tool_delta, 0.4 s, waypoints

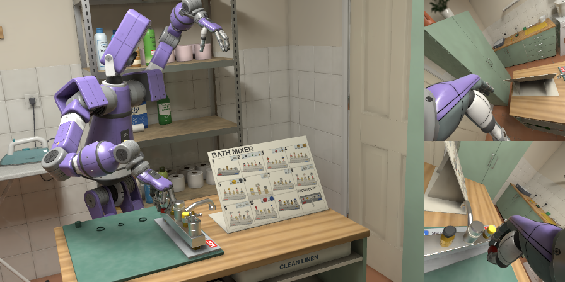R -198 566 1405, 0 100 0, 94 0 -33, 13, tips 15 33 124, 24 60 125, 6 61 125, -10 43 56. L -2 88 2012, 0 100 0, -84 0 54, 96, tips 15 12 123, 21 -106 124, 4 -106 125, -13 -107 122. Base. Camera 704, -2 24 97, 100 7 0

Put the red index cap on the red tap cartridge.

R484560478500500552487t500511497i499496499m500494498r500500500 L500500500 B500500500
